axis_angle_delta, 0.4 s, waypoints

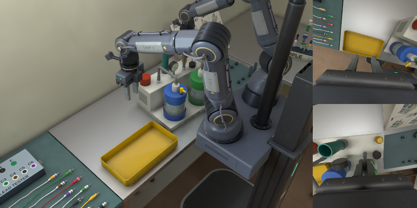R 459 -78 234, 0 0 -100, -10 -99 0, 11. L 350 377 324, -1 0 -100, 17 -99 0, 39. Base. Camera -383 999 1121, 52 -54 -66, -72 -70 0

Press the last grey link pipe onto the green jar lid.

right position: 0.0 0.0 -0.7; gripper: 0.0
left position: 0.0 0.0 0.0
base: 0.0 0.0 0.0
